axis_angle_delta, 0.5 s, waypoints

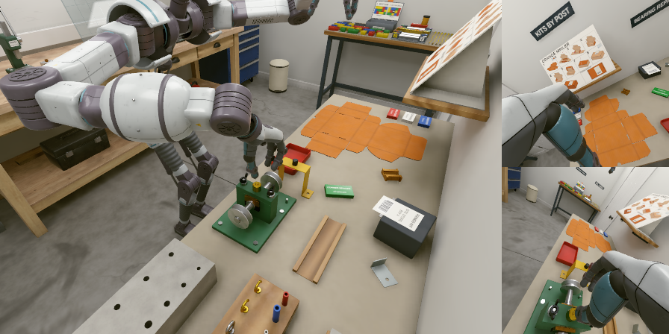R 658 -446 173, 2 0 -100, 39 92 1, 41, tips 21 26 153, 34 87 154, 9 88 154. L 659 164 461, 0 0 -100, -100 0 0, 119, tips 22 14 152, 30 -130 154, 6 -130 154. Base. Camera 876 -1007 656, -32 71 -63, 91 42 0

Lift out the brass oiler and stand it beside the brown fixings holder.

right position: -0.9 -2.5 -0.4; rotation: -0.01 0.05 1.00 14.0; gripper: 3.8; thumb: 0.0 0.3 0.0; index: 0.0 0.1 0.0; middle: 0.1 0.0 0.0
left position: 0.0 0.0 0.0
base: 0.0 0.0 0.0
